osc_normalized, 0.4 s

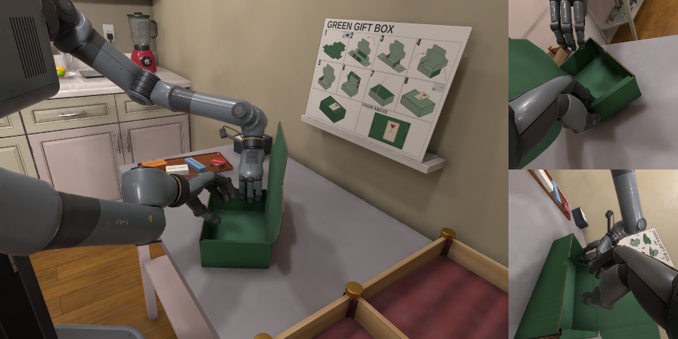R 497 21 113, 59 17 -79, 19 92 34, 40, tips 17 19 124, 26 75 124, 6 75 125, -15 75 121. L 559 182 52, 2 6 -100, -2 100 6, 4, tips 16 -38 122, 25 -58 124, 6 -59 123, -14 -60 120. Base. Camera 559 -601 529, 2 89 -45, 100 0 4

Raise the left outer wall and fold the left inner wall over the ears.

[-0.051, 0.144, -0.003, 0.041, 0.116, -0.238, 0.16, 0.000, 0.000, 0.000, 0.000, 0.000, 0.000, 0.000, 0.000, 0.000, 0.000, 0.000, 0.000, 0.000, 0.000, 0.000, 0.000, 0.000, 0.000, 1.00, 0.000, 0.000, 0.000, 0.000, 0.000, 0.000, 0.000, 0.000, 0.000, 0.000, 0.000, 0.000, 0.000, 0.000, 0.000]
